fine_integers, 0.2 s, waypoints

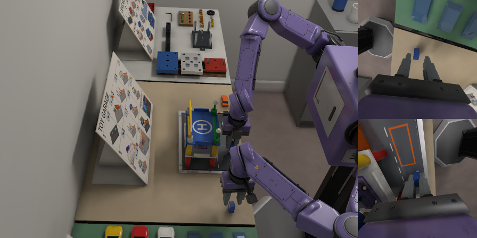R 405 -9 53, 0 0 -100, -100 -2 0, 15. L 425 239 62, 0 0 -100, 99 12 0, 34. Base. Camera 641 911 1058, -3 -72 -69, -100 -2 6
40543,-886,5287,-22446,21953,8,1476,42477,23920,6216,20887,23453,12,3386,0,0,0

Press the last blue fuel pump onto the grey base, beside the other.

40558,-841,5271,-22444,21947,16,0,42473,23925,6198,20886,23457,8,3386,-19,0,-1
